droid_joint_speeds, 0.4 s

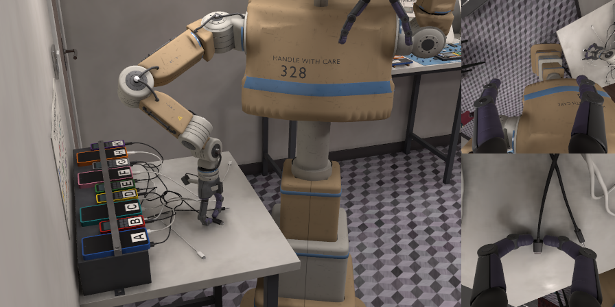R joints 67 46 -119 117 -51 -34 -9, 216 -282 3, 1 4 -100, -95 31 1, 14, tips 0 -15 130, 0 15 130. L joints 169 6 -117 94 -75 77 -102, 255 125 559, 0 0 -100, 0 -100 0, 126, tips 0 75 146, 0 -74 147. Torso joints 617. Base. Camera 1510 -17 870, -89 -14 -44, -15 99 -2

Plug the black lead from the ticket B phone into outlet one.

[0.00, 0.00, 0.00, 0.00, 0.00, 0.00, 0.00, 0.97, 0.000, 0.014, 0.001, 0.000, -0.014, -0.001, 0.00, 0.00, 0.00, 0.00, 0.00, 0.00, 0.00, 0.00, 0.000, 0.000, 0.000, 0.000, 0.000, 0.000, 0.000, 0.000, 0.000, 0.000]
